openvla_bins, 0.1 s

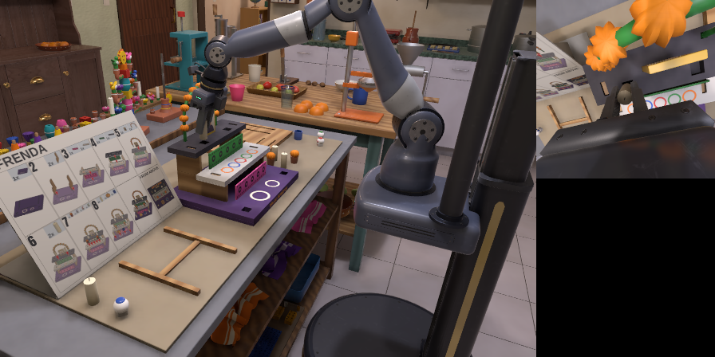R -186 -144 1138, -28 81 52, 41 -38 83, 21. Base. Camera 595, 4 -90 -44

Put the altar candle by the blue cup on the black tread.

128 128 128 128 128 128 36 128 128 128
